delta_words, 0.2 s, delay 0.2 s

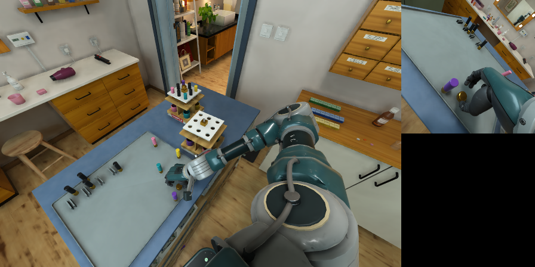R -93 667 268, 0 100 -1, -96 0 28, 41, tips 15 19 124, 24 75 125, 7 75 125, -10 40 66, -21 39 59. Base. Head -39 48. Camera 716, 1 76 65, 100 -2 0

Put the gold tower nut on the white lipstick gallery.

R right 3 down 18 away 1 tipaway 0 open 1t500500500i500500500m500500500r500500499l499500499 B500500500
